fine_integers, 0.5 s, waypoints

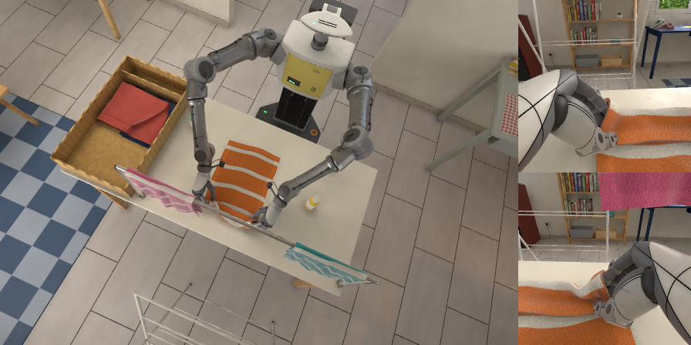R 819 -168 836, 26 53 -81, 96 -25 14, 12, tips 17 39 133, 25 66 135, 7 68 135, -11 65 131. L 821 45 835, 26 -52 -81, -96 -25 -14, 19, tips 16 -33 134, 25 -68 135, 7 -68 135, -11 -69 132. Base. Camera 1121 46 2218, -35 -5 -93, -39 92 10
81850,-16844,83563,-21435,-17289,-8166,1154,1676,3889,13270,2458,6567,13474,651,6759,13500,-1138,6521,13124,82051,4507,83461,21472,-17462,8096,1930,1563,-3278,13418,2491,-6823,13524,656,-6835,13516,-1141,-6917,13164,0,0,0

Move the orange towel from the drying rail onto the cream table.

81889,-17696,83454,-21643,-17358,-8061,1195,1601,3738,13362,2463,6534,13458,634,6651,13405,-1137,6297,13126,82149,5319,83479,21471,-17462,8095,1925,1549,-3294,13416,2487,-6814,13524,626,-6911,13539,-1139,-6855,13139,-2,21,1
